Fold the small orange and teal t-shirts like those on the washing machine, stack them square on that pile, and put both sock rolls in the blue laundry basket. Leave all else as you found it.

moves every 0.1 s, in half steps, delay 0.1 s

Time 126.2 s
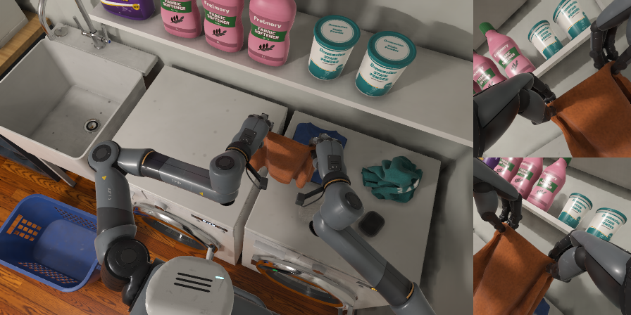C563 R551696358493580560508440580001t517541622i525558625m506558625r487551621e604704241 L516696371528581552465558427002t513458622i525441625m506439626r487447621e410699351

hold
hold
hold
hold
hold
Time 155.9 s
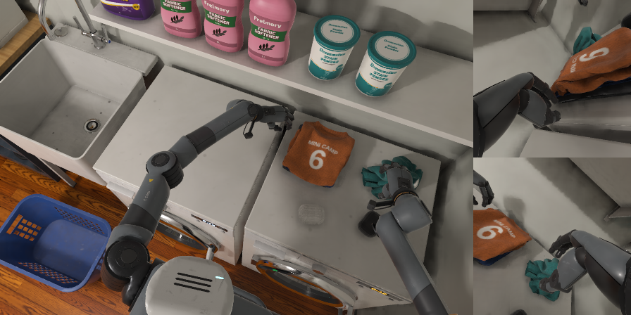C563 R612734348507597525526474593059t516509624i527585624m506585624r484585621e602686223 L541768420539592507410540485017t517470624i525437625m506436624r486436621e442714351

L458472476498490504500m500498500
L454470468498490504500t500503500i500496500m500497500r500497500
L452466462498490504500t500503500i500497500m500497500r500497500e422434500
L452462456498490504500t500503500i500497500m500497500r500497500
L452458448498492504500t500504500i500497500m500496500r500497500
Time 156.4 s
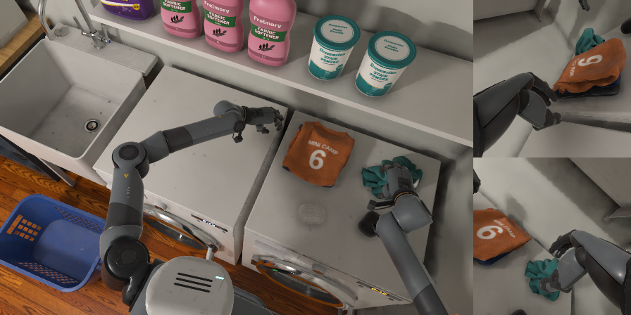C563 R612734348507597525526474593059t516509624i527585624m506585624r484585621e602686223 L527759412535593510410536475027t517475624i525431625m506431624r485431621e416698353

L450456440498492506500i500497500r500497500
L448452434496490504500t500504500i500496500m500496500r500496500
L452454434496492504500
L462462444498494504500t500503500i500497500m500497500r500497500
L474472460498494502500
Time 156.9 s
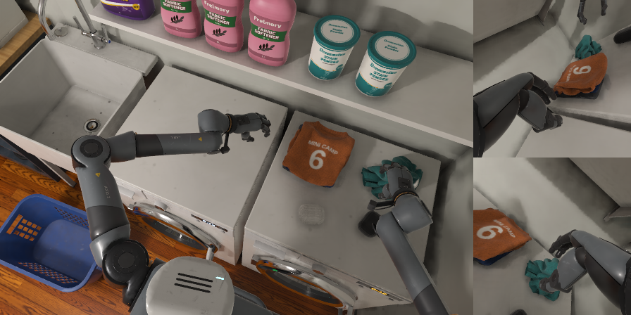C563 R612734348507597525526474593059t516509624i527585624m506585624r484585621e602686223 L514748398530595511411532468036t517479624i526427625m506427624r485426621e401686347

L490488482
L500498496
hold
hold
R498500506500496500500t501501500i500499500r500498500
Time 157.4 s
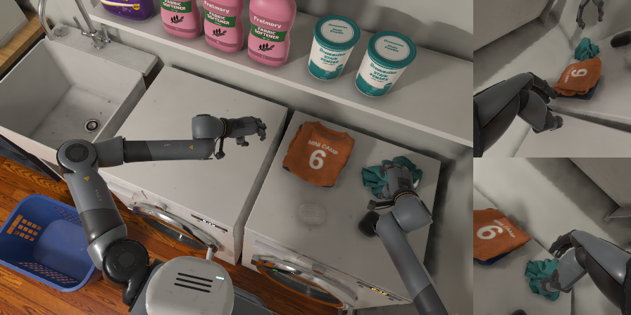C563 R612734348507597525526474593059t516509624i527585624m506585624r484585621e602686223 L511744393529595511412531465040t517481624i526425625m506425624r485425621e395685344

R496500516502492498500t501507499i500496500m500498500r500496500
R496504526502488498500t500503500m500495500
R498506530502484498500t500509499i500494500m500496500r500495500
R496508534502482498500t500501500i500498500m500499500r500498500
R496510534504484496500t500504500i500495500m500495500r500495500
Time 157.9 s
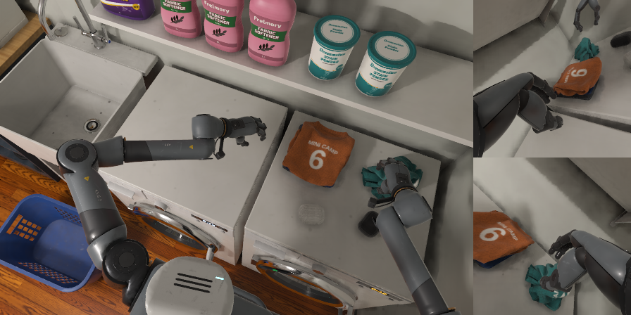C563 R611735354506596527516472595048t517516623i527580624m506581624r484580621e604691229 L511744393529595511411531465040t517481624i526425625m506425624r485425621e396685344

R496516534504484496500i500496500r500495500
R498516534504484498500t500503500i500495500
R500518536502484498500t500503500i500495500m500495500r500495500
R502520536502484496500t500504500i500496500r500495500e502514536
R502522536504482496500i500496500m500496500r500495500
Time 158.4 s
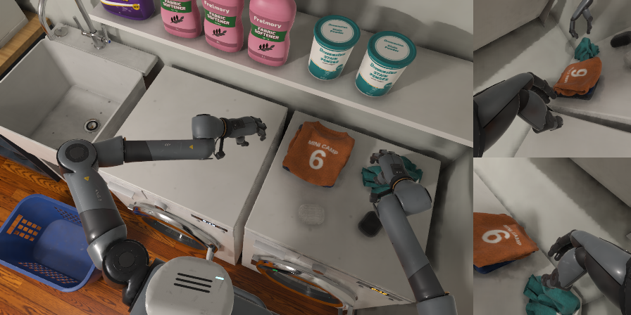C563 R610739363504595530502470595040t517519623i526574624m506576624r485575621e605696236 L511744393529595511411531465040t517481624i526425625m506425624r485425621e396685344

R502522536504482498500t500503500i500496500m500496500r500495500
R502526536502484498500t500503500i500496500m500496500r500496500
R504526538504484496500t500504500i500496500m500496500r500496500
R504534538504484496500t500504500i500496500m500496500r500497500
R508540542506486496500t500504500i500496500m500496500r500497500
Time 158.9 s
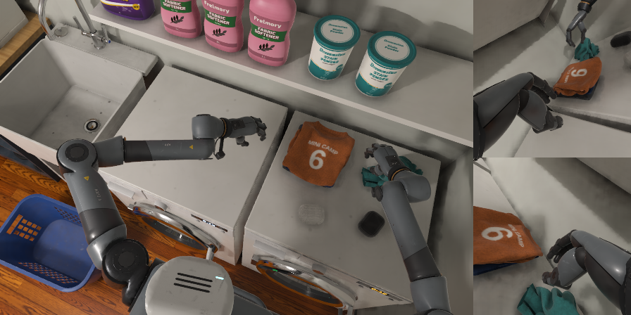C563 R611747374501594533484468593027t517524623i525567624m506569624r486567621e603703249 L511744393529595511411531465040t517481624i526425625m506425624r485425621e396685344

R510550544506486496500t500504500m500496500
R512560544506486496500t500504500i500497500m500496500r500497500
R510560542506488496500t500504500r500498500
R506558538506488496500t500505499i500497500m500499500
R498542530504490496500t500501500i500499500m500499500
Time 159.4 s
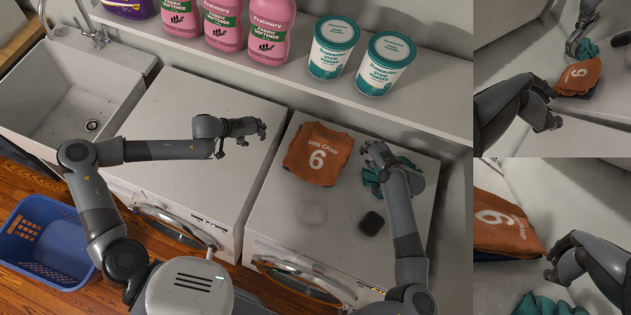C563 R614760385500593537472464589017t517529623i525563625m506563624r486563621e599713261 L511744393529595511411531465040t517481624i526425625m506425624r485425621e396685344

R492530522504494496500t500504499i500498499m500499500
R486516516t501511497i500494498m500497499
R482512514t500501500i500499500m500500501
R482506512t500503499i500498500m500499500
R482502510t499494502i500504501m500501500
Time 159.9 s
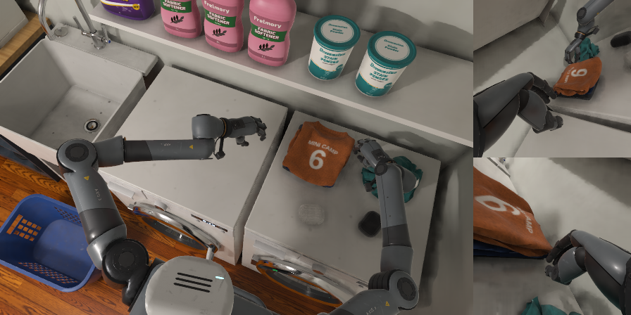C563 R611768391500592540467462586006t518538622i525558623m506561624r486563621e594718269 L511744393529595511411531465040t517481624i526425625m506425624r485425621e396685344

R482500508
R482498506e504494504
R482500506e504492504
R486500506
R488498506
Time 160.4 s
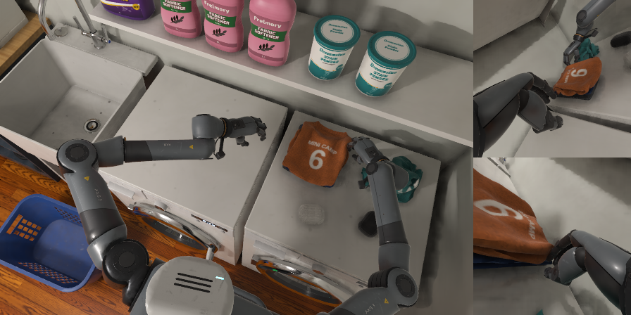C563 R606769394500592540467462587013t516532623i525562624m506562624r486563621e593717270 L511744393529595511411531465040t517481624i526425625m506425624r485425621e396685344

R490500504
hold
R498500500
hold
hold
